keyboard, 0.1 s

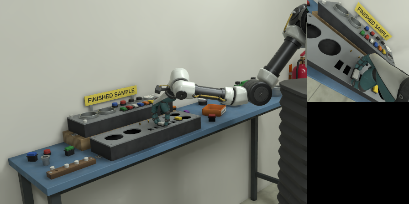R 9 456 1456, 0 100 0, -66 0 75, 38, tips 15 20 124, 24 73 125, 7 73 125, -10 41 64, -22 39 59. Base. Camera 535, -1 24 97, 100 6 0

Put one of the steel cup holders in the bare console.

> r2 x1 ring 0 0 1
